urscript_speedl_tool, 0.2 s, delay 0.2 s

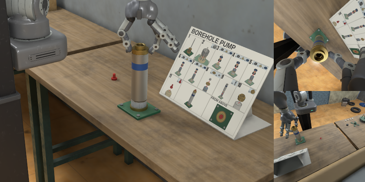R 23 552 1491, 0 100 0, 99 0 -14, 57, tips 0 -42 176, 30 125 157, 0 38 178, -30 125 157. Base. Camera 806, 1 44 90, 100 -2 0

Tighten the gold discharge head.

speedl(in_tool([-0.004, -0.002, 0.001, 0.00, 0.00, 1.57]), a=5)
rq_move(188)
set_thumb([0.000, 0.061, -0.006])
set_index([0.000, -0.021, 0.021])
set_middle([0.000, -0.068, -0.019])
set_ring([0.000, -0.027, 0.022])
set_base([0.000, 0.000, 0.00])
